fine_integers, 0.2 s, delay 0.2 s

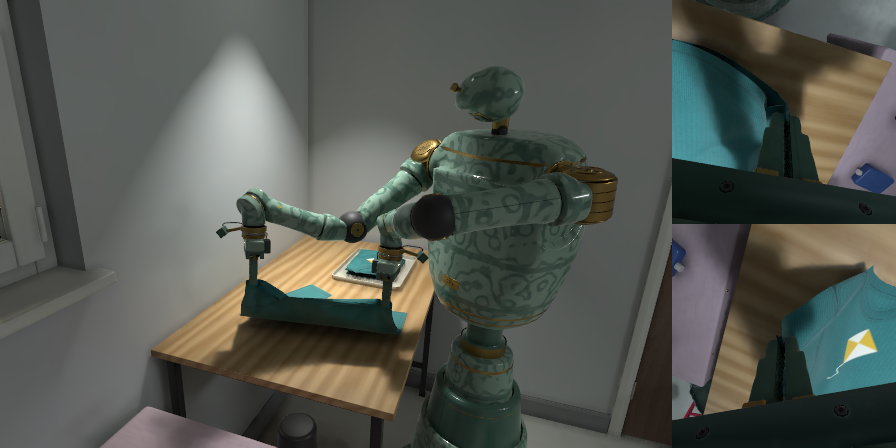R 590 -292 206, 8 11 -99, -20 -97 -12, 5. L 280 -96 165, 11 10 -99, 69 71 15, 3. Base. Camera 871 763 704, -43 -85 -30, -89 45 2
58959,-29194,20579,-30092,3146,-1094,476,28002,-9631,16463,11585,28402,2134,340,0,0,0

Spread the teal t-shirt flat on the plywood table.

58947,-29278,24171,-30114,3160,-1099,620,28032,-9645,20099,11586,28404,2149,42,4,-5,4
